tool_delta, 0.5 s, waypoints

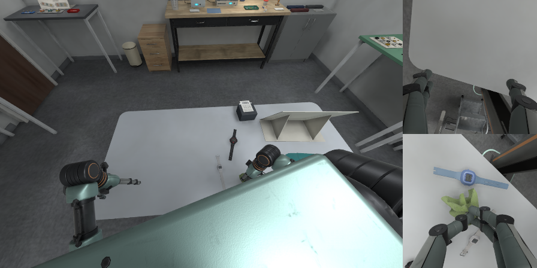R 236 726 186, -12 98 -12, -71 -18 -68, 0, tips 0 -1 144, 12 6 145, -12 8 148. L -363 640 119, 0 100 0, 94 0 34, 126, tips 0 75 145, 12 -74 147, -12 -74 147. Base. Head -20 57. Camera 824, 0 84 54, 100 0 0

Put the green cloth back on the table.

R470444488511499500500t500530477i500479488m500470482 L500500500 B500500500
